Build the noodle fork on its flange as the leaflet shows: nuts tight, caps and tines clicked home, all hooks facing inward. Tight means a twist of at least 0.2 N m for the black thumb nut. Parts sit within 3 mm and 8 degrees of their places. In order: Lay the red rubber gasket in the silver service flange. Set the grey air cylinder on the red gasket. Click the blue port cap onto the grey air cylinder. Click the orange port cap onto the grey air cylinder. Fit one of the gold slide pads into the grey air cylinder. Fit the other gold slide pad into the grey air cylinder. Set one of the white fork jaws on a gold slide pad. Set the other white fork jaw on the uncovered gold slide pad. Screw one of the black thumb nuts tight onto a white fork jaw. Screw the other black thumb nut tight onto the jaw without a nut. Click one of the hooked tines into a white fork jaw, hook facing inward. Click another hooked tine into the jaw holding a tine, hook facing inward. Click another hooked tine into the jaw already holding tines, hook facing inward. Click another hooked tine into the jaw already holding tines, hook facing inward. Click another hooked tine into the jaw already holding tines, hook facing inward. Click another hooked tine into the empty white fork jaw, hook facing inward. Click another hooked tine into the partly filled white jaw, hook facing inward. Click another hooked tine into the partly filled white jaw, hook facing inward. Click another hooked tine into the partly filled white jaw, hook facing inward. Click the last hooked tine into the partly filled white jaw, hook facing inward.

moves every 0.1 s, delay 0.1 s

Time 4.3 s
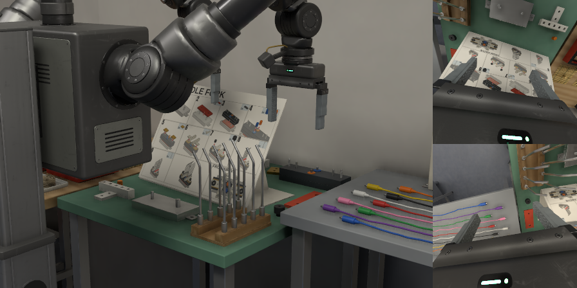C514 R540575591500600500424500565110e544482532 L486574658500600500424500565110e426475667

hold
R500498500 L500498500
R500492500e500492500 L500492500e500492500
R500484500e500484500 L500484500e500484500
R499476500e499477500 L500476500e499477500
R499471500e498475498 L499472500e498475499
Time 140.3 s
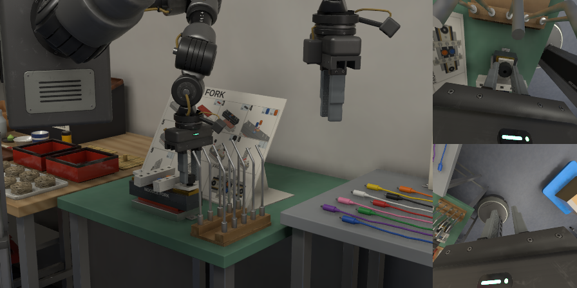C514 R544554506499600500516500401028e511473456 L482615620500600500414500448025e490507668

L500500500500564500500
L500500500500563500500e499505504
L500500500500564500500
L500500500500564500500
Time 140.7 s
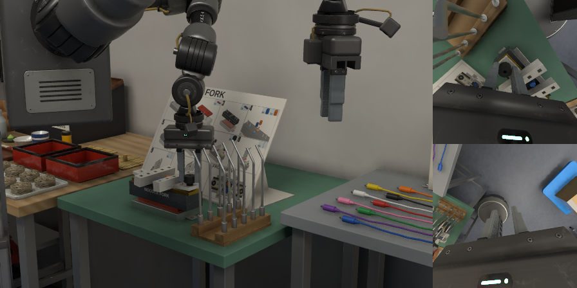C514 R544554506499600500516500401028e511473456 L482616620500600500406500534025e490509669

L500500500500564500500
L500500500500565500500
L500500500500561500510e501497496
L500500500500540500509
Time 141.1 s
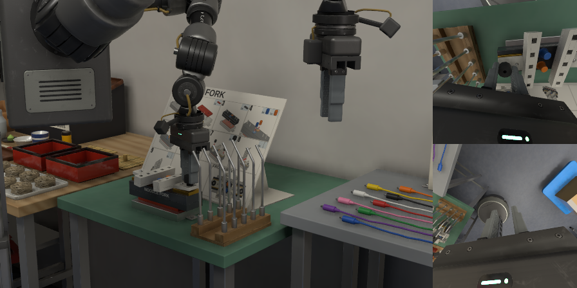C514 R544554506499600500516500401028e511473456 L482616620500600500467500594025e490508668

hold
hold
L500500500500496500500
L500500500500475500500
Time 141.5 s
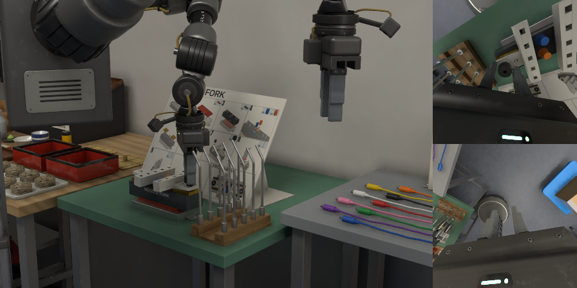C514 R544554506499600500516500401028e511473456 L483616620500600500479500598034e490508668

L499500500500452500500e500501500
L499500500500439500500
L500500500500437500500
L500500500500436500500
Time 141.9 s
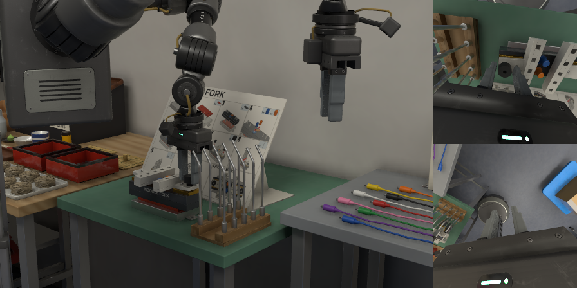C514 R544554506499600500516500401028e511473456 L482616620500600500418500557034e490509669

L500500500500436500500e499505503
L500500500500436500500
L500500500500437500500e500501500
L500500500500437500500
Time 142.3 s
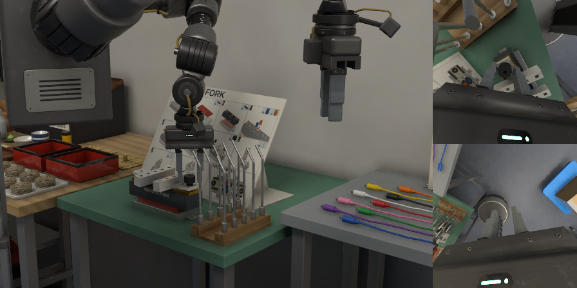C514 R544554506499600500516500401028e511473456 L482616620500600499404500472034e489510670

L500500500500437500500
L500500500500436500500
L500500501500436500500
L500500500500437500500e500503500
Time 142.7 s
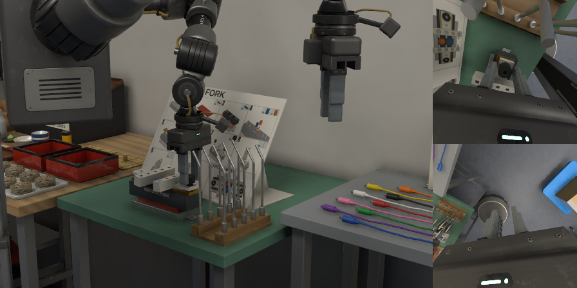C514 R544554506499600500516500401028e512473456 L483616620500600499462499407034e489512671

L499500500501437500500
L499500500501437500500
Re499500500 L499500500500437500500e500503501
L500500500500437500500
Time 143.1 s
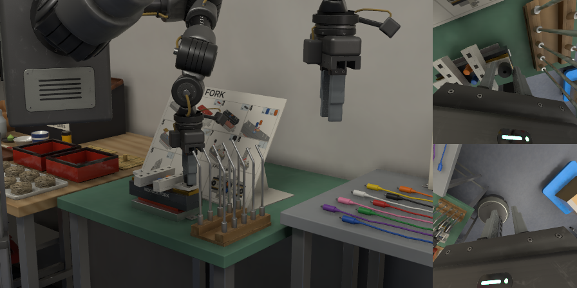C514 R544554506499600500516500401028e511473456 L482616620500600500548500412034e489514671

L500500500500437500500
Re500500500 L500500500500437500500e499503501
L500500501500437500500
L500500501500436500500
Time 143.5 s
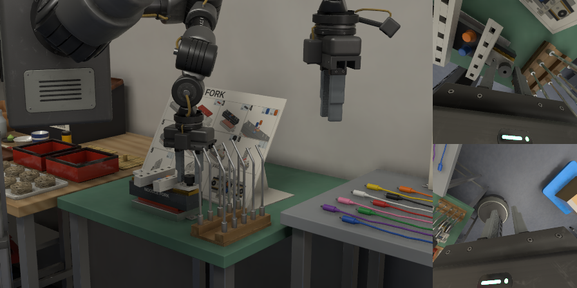C514 R544554506499600500516500401028e511473456 L482616620500600500598500482034e488515672

L500500500500436500500e500503502
L500500500500436500500
L500500500500437500500
Re500500501 L499500500500437500500e499503501
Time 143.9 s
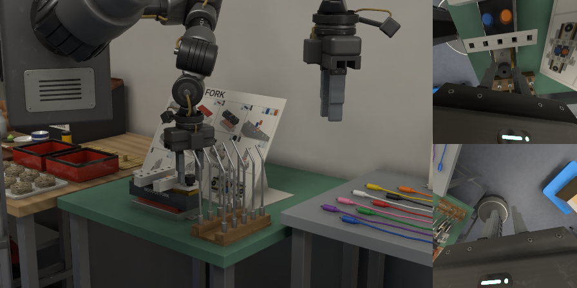C514 R544554506499600500516500401028e511473456 L482616620500600500576500565034e488517673

L500500500500441500480
L500499500500461500500
hold
hold
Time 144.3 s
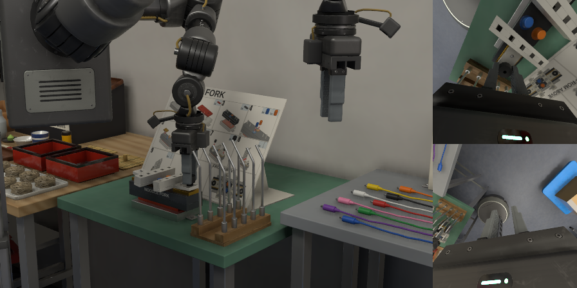C514 R544554506499600500516500401028e511473456 L482616620500600500529500596024e488518673

hold
hold
L500500500500525500500
L500500500500549500500e502495498
L500500500500562500500
